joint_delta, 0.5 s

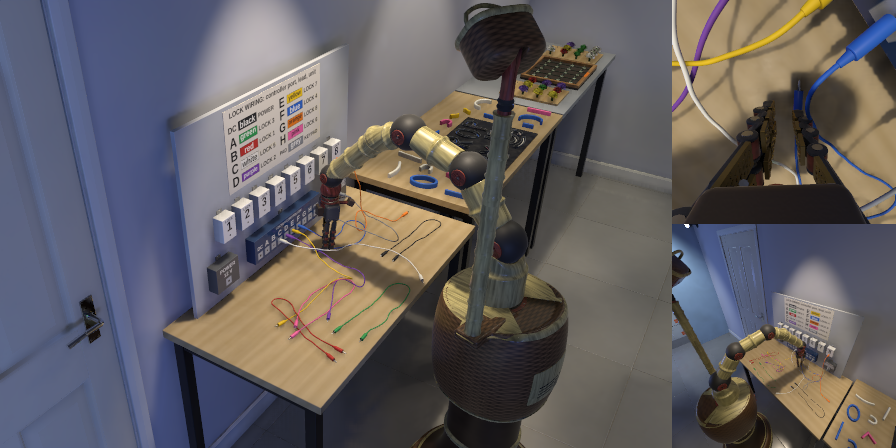R joints -4 40 27 69 5 43 -67, 725 69 45, 2 6 -100, 92 -38 0, 20. Torso joints 239. Base. Camera -832 1452 1453, 62 -57 -54, -67 -74 1

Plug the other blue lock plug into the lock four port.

R507523488473499512495500 B500500500
